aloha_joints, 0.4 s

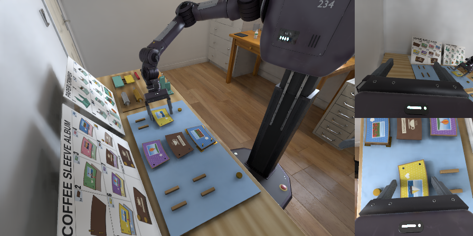R joints 53 74 -80 84 -51 22 -156, 451 -368 34, 14 50 -85, 96 -26 0, 94. L joints -29 6 51 131 -68 13 -140, 402 293 271, 86 -51 -7, -49 -86 14, 110. Torso joints 773. Base. Camera 803 205 571, -47 -60 -64, -77 64 -3
[-0.509, 0.105, 0.888, 2.294, -1.182, 0.220, -2.440, 1.00, 0.932, 1.296, -1.404, 1.461, -0.887, 0.390, -2.719, 0.86, 0.773, 0.000, 0.000, 0.000]

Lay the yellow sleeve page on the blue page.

[-0.509, 0.104, 0.888, 2.294, -1.182, 0.220, -2.440, 1.00, 0.929, 1.299, -1.403, 1.467, -0.880, 0.388, -2.720, 0.62, 0.773, 0.000, 0.000, 0.000]
